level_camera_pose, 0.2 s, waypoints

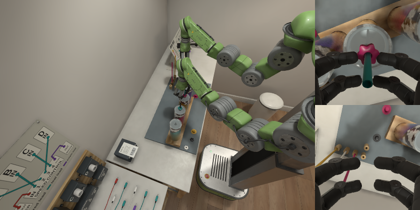R 140 680 891, 0 100 0, 1 0 -100, 17, tips 18 -16 130, 18 16 131, -18 17 131, -18 -17 130. L 107 781 643, 0 100 0, -67 0 -74, 23, tips 18 19 131, 18 -20 131, -18 -15 129, -18 15 129. Base. Camera 1022, -7 81 58, 100 8 0
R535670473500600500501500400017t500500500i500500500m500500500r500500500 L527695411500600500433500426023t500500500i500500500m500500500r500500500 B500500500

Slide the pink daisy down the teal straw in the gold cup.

L527696411500600500433500426008t500497499i500505498
